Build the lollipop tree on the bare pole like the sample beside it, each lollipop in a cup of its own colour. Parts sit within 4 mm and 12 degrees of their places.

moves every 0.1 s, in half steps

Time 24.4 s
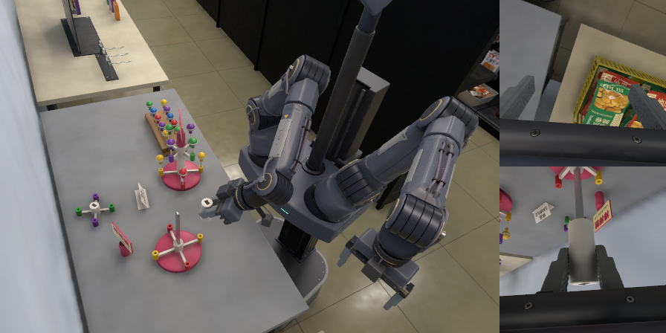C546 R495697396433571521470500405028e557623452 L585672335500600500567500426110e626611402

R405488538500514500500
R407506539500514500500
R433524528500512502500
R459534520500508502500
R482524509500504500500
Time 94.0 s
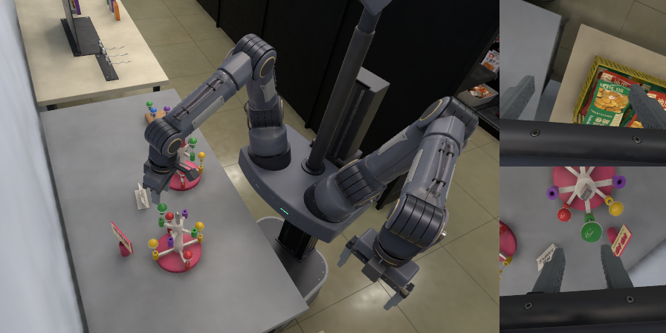C546 R466703411492600503466500406041e521618463 L585671335500600500567500426110e626611402

R463498602500482498500
R460516605500482498500
R460522607500482498500
R460522605500482498500
R460522607498480498500
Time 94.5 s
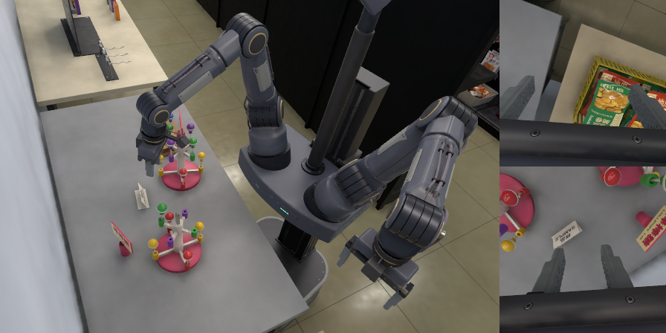C546 R456706438493600502482501402041e515613480 L585671335500600500567500426110e626611402

R460524605498480498500
R460524607500482498500
R462522606502482498500
R462522607500482498500
R464524604500482498500
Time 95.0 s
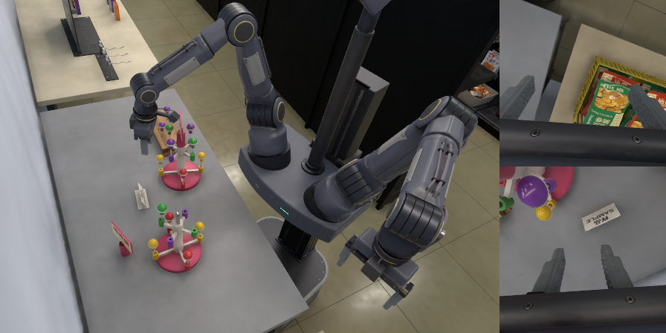C546 R445713466495600500499500400041e509613493 L585671336500600500567500426110e626611402

R466526608500480498500
R476528608500480498500
R484532609500480498500
R494536606500480498500
R502538606500482498500
